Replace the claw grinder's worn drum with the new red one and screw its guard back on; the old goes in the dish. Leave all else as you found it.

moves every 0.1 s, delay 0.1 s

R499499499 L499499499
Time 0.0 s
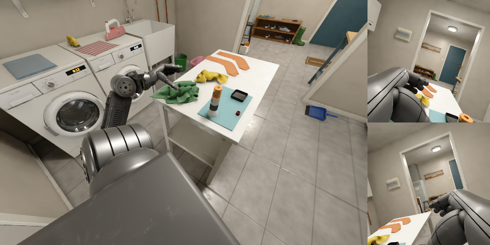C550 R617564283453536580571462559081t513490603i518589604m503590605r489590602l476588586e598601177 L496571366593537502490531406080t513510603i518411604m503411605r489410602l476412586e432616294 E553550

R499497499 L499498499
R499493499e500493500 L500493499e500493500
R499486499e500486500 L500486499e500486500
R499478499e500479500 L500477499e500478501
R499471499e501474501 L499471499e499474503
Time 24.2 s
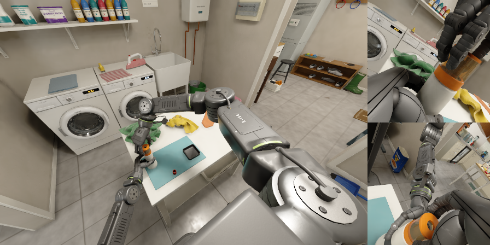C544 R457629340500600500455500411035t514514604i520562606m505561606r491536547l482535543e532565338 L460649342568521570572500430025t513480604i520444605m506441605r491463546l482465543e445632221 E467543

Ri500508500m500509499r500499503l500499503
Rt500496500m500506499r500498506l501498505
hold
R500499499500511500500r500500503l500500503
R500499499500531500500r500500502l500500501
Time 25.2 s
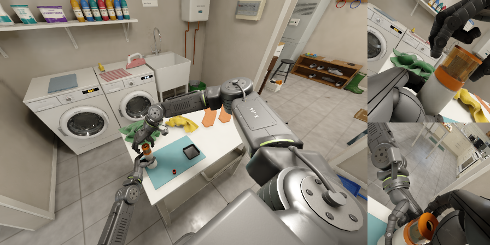C544 R457629340501600501407502463050t513508604i520571606m505571605r491534555l482533550e544558340 L460648342568522570572500430025t513481604i520444605m505441605r491463546l482465543e446632221 E467543

R500499497499539501500e491460497 L500500499
R501499497499538501500e498482499
R500499496499538501500 L501500499500500500500e503499501
R500499499500541501500 Le504501501
R499498500501548501500
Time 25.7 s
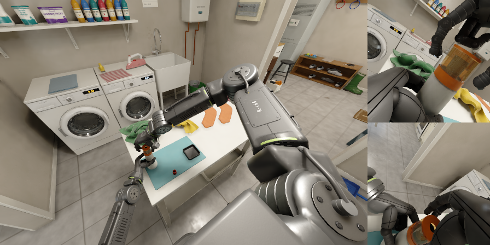C544 R458630339501600499402501519050t513508604i520571606m505571605r491534555l482533550e545548339 L460649342568523570572501430025t513480604i520444605m505441605r491463546l482465543e446632221 E467543

R498497501501556501500 L500500499500500500500
R498497501501561501500e475520500
R498498500501564501500e460508498
R498499499501565500500e443490494
R499499499502565500500e433474488
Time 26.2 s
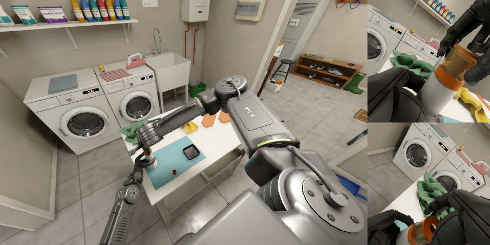C544 R457629340500600498447502585050t513508604i520571606m505571605r491534555l482533550e540557340 L460649342568524570572501430025t513481604i520444605m505441605r491463546l482465543e447632221 E467543

R499498499502565499500e427464480
R500498499502565499500e427460472
R500497500501566499500e430465466
R501497500501564499500e437472463
R500497500501549499500e456483471
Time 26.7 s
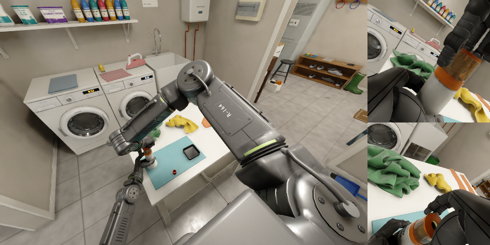C544 R457630340499600499537501593050t513508604i520571606m505571605r491534555l482533550e512544332 L460649342568523570572501430025t514481604i520444605m505441605r491463546l482465543e448632222 E467543

R499497499 L501499499
hold
R500499499500504500500
hold
hold
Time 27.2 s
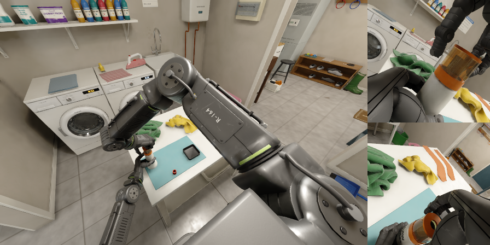C544 R457629340500600500566500575050t513508604i520571606m505571605r491534555l482533550e501540324 L460649342568523570572501430025t514481604i520444605m505441605r491463546l482465543e448632221 E467543

Lt498487497i499506499
R502499499t500505500i500497500m500496500
R505500499m500495500
R506500499t500505500i500496500m500495500
Rt500504500i500495500m500495500
Rt500504500i500495500m500495500
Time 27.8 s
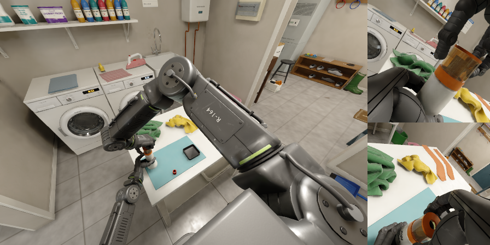C544 R458629340500600500566500575042t513512604i520568606m505566605r491534555l482533550e502539325 L461649342568523570572501430025t513480604i520444605m505441605r491463547l482465543e448632221 E467543

Rt499504500i500494500m500495500
Rt499504500i500493500m501500500
Rt500504500i500493500m500501500
R501500499500492500500t500502499i499497499m500498499
R501500500500473500500t501508499i499495499m500494499r500500498l501500499
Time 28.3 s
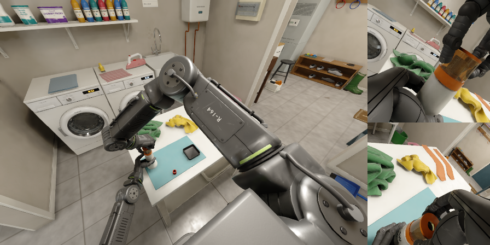C544 R458629340500600500566500575033t513516605i521561606m506563606r491534555l482533550e502539325 L460649342568523570572501430025t513480604i520444605m505441605r491463547l482465543e448632221 E467543

R501500500500453500500i499495498l501500498
R501499499500441500500t500507499m500497500r500500497e535495518
R501499498500437500500t500509498m500497499l501500498e546500523
R501499498500436500500t500511498i499495499m500496499r500500498l501500498e558513528
R500499498500436500500t500512497i499494499r500500498e569524529
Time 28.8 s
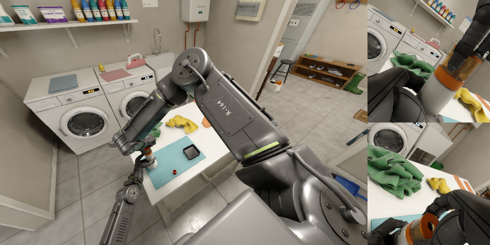C544 R459629340500600500511500599032t513517604i520561605m505561605r491534553l482533548e512536330 L461649342568523570572501430025t513480604i520444605m505441605r491463547l482465543e448632221 E467543

R500499498500435501500t500513497i499492499m500494498r500500498l500500498e575536526
R501499499500435501500t500514497r500500498l500500498e571536518
R502499500500435501500m499493498r500500498e560524510
R502499500500439501500r500501498l500500498e544515504
R501499500500447501500t501513497r500501498e526505501
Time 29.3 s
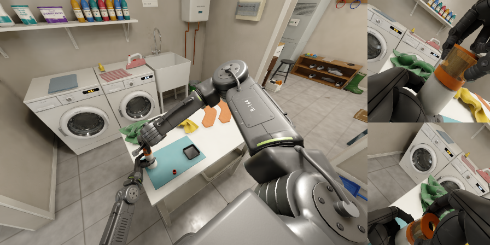C544 R458629339501600499426501567031t512518604i520561606m505562605r492534550l482533545e539547339 L460649342568523570572501430025t513481604i520444605m505441605r491463546l482465543e448632221 E467543

R500500499500455502500
R499499500500461502500e495485498
R499499501500464501500e498499500
R498499501500464501500r500501499l500501500
R499499500500463501500
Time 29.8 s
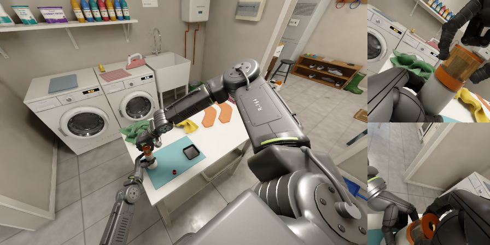C544 R459629340501600500400501505031t512518604i520561606m505562605r492535548l482533544e545546339 L460649342568523570572501430025t513481604i520445605m505441605r491463546l482465543e448632221 E467543

R500499498499459501500
R500499498499451501500
R500499498499442501500e477534499
R499499498499437501500t500514497r500501499l500501499
R499498498499443501500
